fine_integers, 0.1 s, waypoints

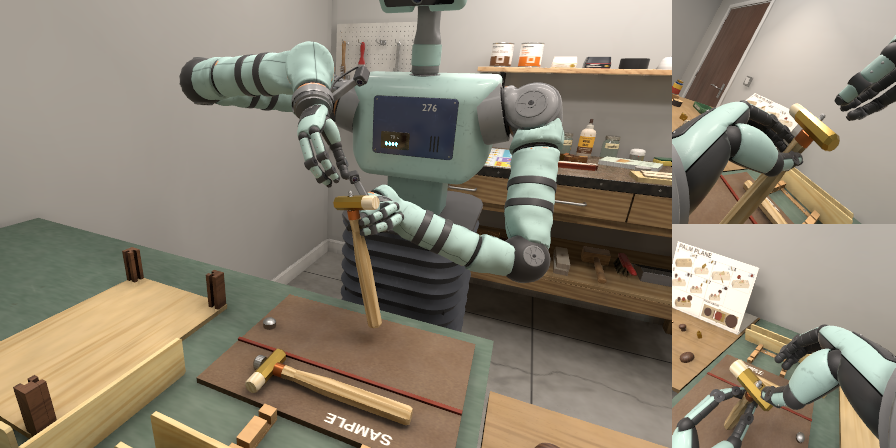R 483 -7 1129, 5 53 -85, 100 -2 5, 32, tips 12 17 104, 20 61 105, 6 61 105. L 473 27 1052, 95 -29 -8, -30 -89 -34, 10, tips 14 -29 105, 19 -52 105, 5 -50 105. Base. Camera 993 224 1260, -85 -39 -35, -42 91 3
48336,-669,112905,-19345,-19139,-6040,3191,1248,1677,10435,1952,6110,10521,569,6147,10534,47302,2711,105237,-21593,7211,-21073,988,1404,-2850,10458,1906,-5205,10496,456,-4992,10512,0,0,0

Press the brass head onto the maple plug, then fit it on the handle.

48757,-1576,113105,-17823,-21233,-5386,3213,1266,1631,10437,1948,6169,10516,566,6153,10530,47148,3521,105237,-22153,9727,-21993,0,1608,-5272,9440,1787,-4093,10092,461,-3926,10038,-23,11,1
